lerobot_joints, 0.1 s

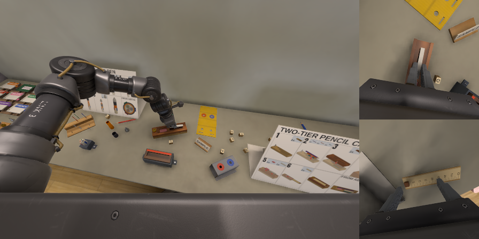R joints 39 91 -89 48 -49 32 -89, 158 -857 56, 0 0 -100, -54 -84 0, 88. L joints 88 13 -113 95 -50 -4 -88, 513 30 70, 6 -29 -96, -98 -21 0, 10. Torso joints 775. Base. Head 0 54. Camera 123 0 661, 59 0 -81, 0 -100 0
{"right_j1.pos": 38.7, "right_j2.pos": 91.3, "right_j3.pos": -88.6, "right_j4.pos": 47.7, "right_j5.pos": -49.2, "right_j6.pos": 31.9, "right_j7.pos": -88.8, "right_grip.pos": 80, "left_j1.pos": 88.3, "left_j2.pos": 13.3, "left_j3.pos": -113.1, "left_j4.pos": 94.7, "left_j5.pos": -49.7, "left_j6.pos": -4.0, "left_j7.pos": -88.1, "left_grip.pos": 9, "t1.pos": 774.6, "forward.pos": 0.0, "left.pos": 0.0, "turn_left.pos": 0.0, "pan.pos": 0.1, "tilt.pos": 53.9}

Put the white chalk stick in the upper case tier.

{"right_j1.pos": 38.8, "right_j2.pos": 91.3, "right_j3.pos": -88.6, "right_j4.pos": 47.7, "right_j5.pos": -49.2, "right_j6.pos": 31.9, "right_j7.pos": -88.8, "right_grip.pos": 80, "left_j1.pos": 88.2, "left_j2.pos": 12.5, "left_j3.pos": -114.8, "left_j4.pos": 93.5, "left_j5.pos": -48.5, "left_j6.pos": -3.2, "left_j7.pos": -88.2, "left_grip.pos": 8, "t1.pos": 774.4, "forward.pos": 0.0, "left.pos": 0.0, "turn_left.pos": 0.0, "pan.pos": 0.1, "tilt.pos": 53.9}
